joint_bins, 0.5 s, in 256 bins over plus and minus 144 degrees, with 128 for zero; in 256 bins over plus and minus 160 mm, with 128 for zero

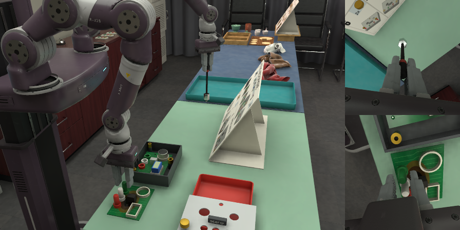R joints 1 53 33 117 0 -23 -84, 275 -193 848, 0 0 -100, 99 -13 0, 28. L joints 21 38 24 74 0 44 95, 496 358 1038, 0 0 -100, -89 -45 0, 13. Torso joints 841. Base. Camera 558 -917 1451, -15 88 -45, 99 15 -3

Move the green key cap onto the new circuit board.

128 130 128 127 127 127 129 75 128 128 128 128 128 128 128 0 128 128 128 128
